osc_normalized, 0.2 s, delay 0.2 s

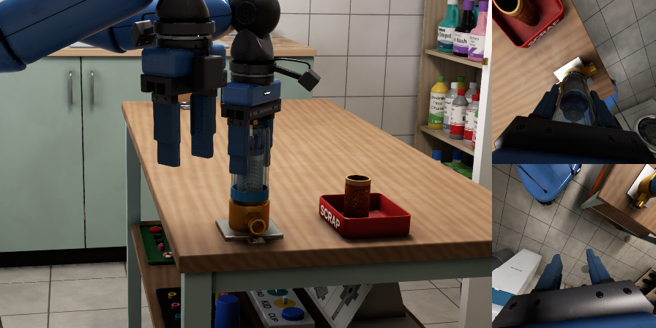R 500 -154 186, 2 0 -100, 55 84 1, 47. L 550 112 111, 0 0 -100, -41 -91 0, 56. Base. Camera 668 -1082 408, -10 96 -24, 99 11 3

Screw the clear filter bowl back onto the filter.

[0.000, 0.000, 0.000, 0.000, 0.000, 0.000, 0.01, 0.026, 0.004, 0.006, 0.000, 0.000, 0.000, 0.05, -0.002, -0.001, 0.000]
